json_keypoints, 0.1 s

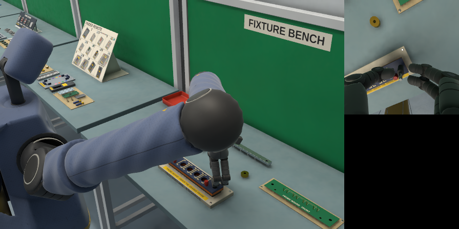R 580 -318 84, 0 0 -100, -39 -92 0, 28, tips 0 -26 158, 15 25 160, -15 25 160. Base. Camera -38 -1177 927, 41 77 -49, 87 -50 -5
{"arm": {"points": [579.7, -317.7, 204.4, 589.0, -295.9, 84.3, 570.0, -340.4, 84.5], "thumb": [0.0, -26.4, 158.3], "index": [15.2, 24.5, 159.9], "middle": [-15.2, 24.5, 159.8]}, "base": [0.0, 0.0, 0.000]}

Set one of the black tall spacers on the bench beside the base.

{"arm": {"points": [579.7, -317.0, 184.9, 589.2, -295.1, 64.8, 570.4, -339.5, 64.9], "thumb": [0.0, -27.2, 158.3], "index": [15.2, 23.9, 159.8], "middle": [-15.2, 23.9, 159.7]}}
